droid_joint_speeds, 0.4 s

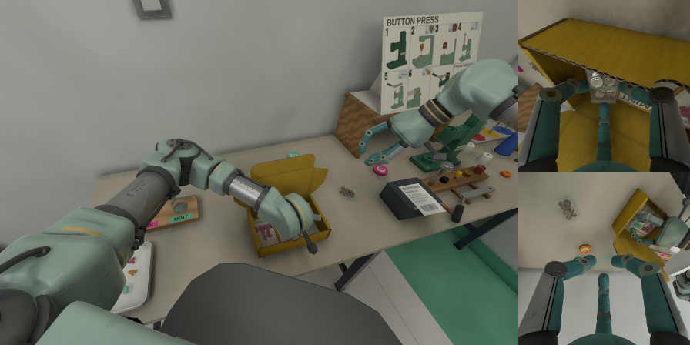R joints 91 36 -82 71 142 -96 -56, 603 -152 227, 0 50 -86, -50 75 43, 27, tips 0 -22 147, 18 11 146, -18 11 146. L joints 75 17 -103 117 64 -101 117, 486 -2 36, 57 -12 -81, -74 35 -57, 40, tips 0 32 146, 27 -16 146, -19 -10 143. Torso joints 309. Base. Head 16 45. Camera 105 21 596, 68 20 -71, 28 -96 0

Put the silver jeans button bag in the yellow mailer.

[0.00, 0.00, 0.00, 0.00, 0.00, 0.00, 0.00, 0.81, 0.000, 0.000, 0.000, 0.000, 0.000, 0.000, 0.000, 0.000, 0.000, 0.00, 0.00, 0.00, 0.00, 0.00, 0.00, 0.00, 0.66, 0.000, 0.021, 0.001, 0.020, -0.017, 0.002, -0.014, -0.008, 0.002, 0.000, 0.000, 0.000, 0.000, 0.00, 0.00]
